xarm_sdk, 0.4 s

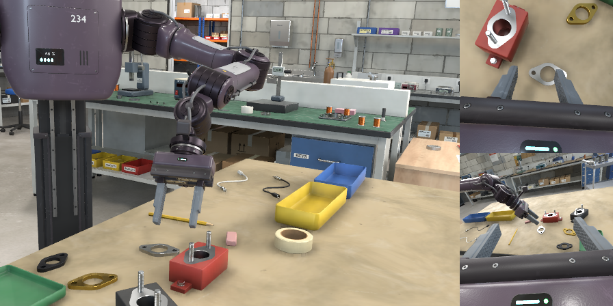R 441 -200 252, 51 85 -7, 84 -52 -14, 110. L 610 154 60, 51 -30 -81, -50 -86 0, 55. Camera 1377 -67 362, -90 38 -22, 38 93 5
right.set_servo_cartesian([441.1, -200.2, 252.0, -117.0, -81.1, -4.2])
right.set_gripper_position(850)
left.set_servo_cartesian([609.7, 154.3, 60.1, -180.0, -36.0, -30.2])
left.set_gripper_position(424)

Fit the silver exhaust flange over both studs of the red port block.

right.set_servo_cartesian([441.2, -200.2, 251.9, -117.2, -81.1, -4.1])
left.set_servo_cartesian([616.3, 150.8, 51.2, -179.9, -36.0, -30.2])
left.set_gripper_position(354)
